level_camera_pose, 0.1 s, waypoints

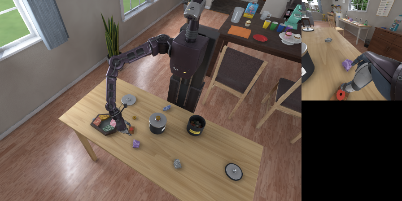R -113 977 581, 52 85 7, 13 0 -99, 39, tips 13 4 104, 12 74 106, 5 36 62, -8 34 56, -18 33 50. Base. Camera 1049, 2 76 65, 100 -2 0
R472744395552585507513500401039t500500500i500500500m500500500r500500500l500500500 B500500500

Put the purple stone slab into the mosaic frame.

R472744395552585507512500401039t500501500r500500499l501500499 B500551500
